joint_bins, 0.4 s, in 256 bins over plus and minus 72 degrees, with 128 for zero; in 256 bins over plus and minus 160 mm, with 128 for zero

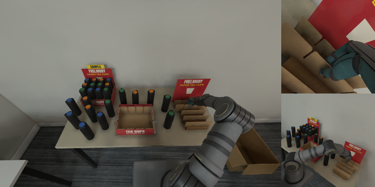R joints 47 57 22 80 16 17 -54, 572 -240 834, 0 1 -100, 100 1 0, 0, tips 13 34 104, 18 45 105, 4 45 105. Torso joints 567. Base. Camera 21 156 1541, 70 -1 -71, -2 -100 0

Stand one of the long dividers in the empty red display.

126 113 125 130 128 139 135 0 128 128 128 128 128 128 128 128 128 128 128 128 128
